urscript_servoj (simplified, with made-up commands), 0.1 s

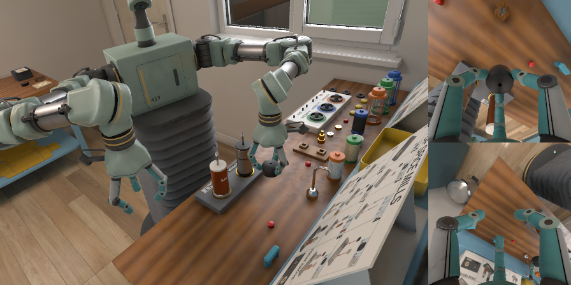R joints 105 44 -89 94 -123 124 72, 515 -260 235, 0 0 -100, -43 90 0, 60, tips 0 -38 146, 33 19 146, -33 19 146. L joints 95 27 -93 92 -120 107 27, 530 116 136, 1 0 -100, 100 -7 1, 46, tips 0 32 146, 27 -15 146, -27 -16 146. Torso joints 324. Base. Camera 1023 -326 680, -73 39 -56, 54 84 -11
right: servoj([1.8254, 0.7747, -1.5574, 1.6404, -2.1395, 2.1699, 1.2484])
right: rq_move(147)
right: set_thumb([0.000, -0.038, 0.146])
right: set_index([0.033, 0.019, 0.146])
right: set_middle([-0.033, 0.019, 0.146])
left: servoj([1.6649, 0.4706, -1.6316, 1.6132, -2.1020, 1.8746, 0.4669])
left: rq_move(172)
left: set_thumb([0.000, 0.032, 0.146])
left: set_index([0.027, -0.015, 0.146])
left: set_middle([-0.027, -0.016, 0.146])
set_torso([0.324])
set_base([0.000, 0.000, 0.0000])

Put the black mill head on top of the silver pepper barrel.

right: rq_move(146)
left: servoj([1.7521, 0.5079, -1.5863, 1.7860, -2.0537, 1.9653, 0.5615])
left: rq_move(199)
left: set_thumb([0.000, 0.021, 0.143])
left: set_index([0.014, -0.008, 0.142])
left: set_middle([-0.013, -0.008, 0.142])
set_base([0.000, 0.000, -0.0002])
